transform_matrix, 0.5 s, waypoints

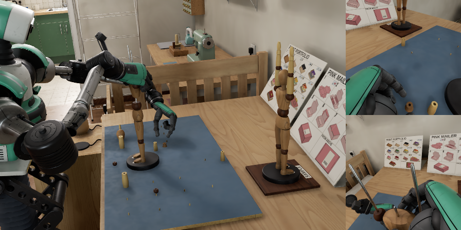R 439 0 322, -3 75 -66, 100 8 5, 33, tips 16 22 124, 21 70 126, 4 70 125, -13 65 122, -28 65 109. L 534 135 59, -31 -54 -78, -87 50 0, 17, tips 15 -25 124, 15 -69 126, 6 -43 74, -10 -41 66, -21 -39 60. Base. Camera 385 -1270 679, 13 92 -36, 98 -16 -7
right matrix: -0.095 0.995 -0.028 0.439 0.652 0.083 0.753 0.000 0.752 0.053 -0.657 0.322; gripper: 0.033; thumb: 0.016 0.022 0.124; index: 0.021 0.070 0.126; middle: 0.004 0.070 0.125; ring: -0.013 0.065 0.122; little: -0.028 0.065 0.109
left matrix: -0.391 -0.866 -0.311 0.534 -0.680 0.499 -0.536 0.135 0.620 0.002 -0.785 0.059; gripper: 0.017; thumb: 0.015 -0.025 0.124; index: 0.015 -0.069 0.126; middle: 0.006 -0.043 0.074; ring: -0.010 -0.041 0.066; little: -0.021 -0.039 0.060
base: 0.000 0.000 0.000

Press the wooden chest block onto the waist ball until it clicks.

right matrix: -0.070 0.997 -0.038 0.438 0.659 0.075 0.748 0.000 0.749 0.028 -0.662 0.309; gripper: 0.018; thumb: 0.017 0.064 0.106; index: 0.020 0.043 0.117; middle: 0.004 0.056 0.121; ring: -0.012 0.059 0.120
left index: 0.014 -0.070 0.125; middle: 0.007 -0.043 0.075
